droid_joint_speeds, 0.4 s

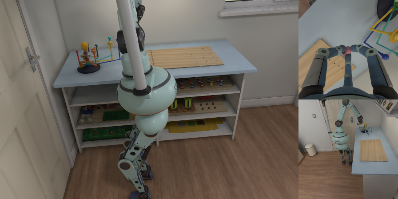R joints 88 22 123 41 36 -65, 69 -422 963, 28 -7 -96, 52 -83 21, 14, tips 0 -16 146, 13 7 146, -12 7 146. Torso joints 291. Base. Camera -240 1150 1536, 11 -83 -54, -99 -10 -5

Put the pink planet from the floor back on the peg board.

[0.52, 0.52, -0.39, 0.32, 0.23, -0.30, 1.00, 0.000, 0.005, -0.005, -0.007, -0.005, -0.005, 0.007, -0.003, -0.005, 0.000, 0.000, 0.000, 0.000]
